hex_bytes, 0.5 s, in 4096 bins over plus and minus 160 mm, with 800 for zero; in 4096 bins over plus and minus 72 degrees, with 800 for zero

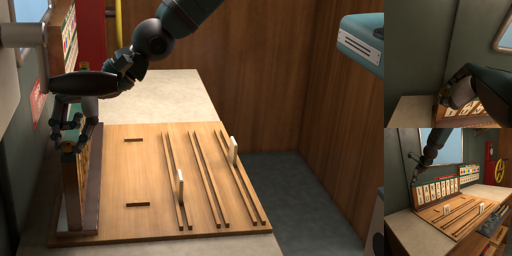R -208 390 736, -17 86 -47, -95 -2 32, 13, tips 14 26 124, 15 64 125, 6 44 67. Base. Camera 597, 1 43 90, 100 -3 0

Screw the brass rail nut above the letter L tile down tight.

8267FD7FC8AD42C2D7CC780F8008027FF8398018017FE84D800800800
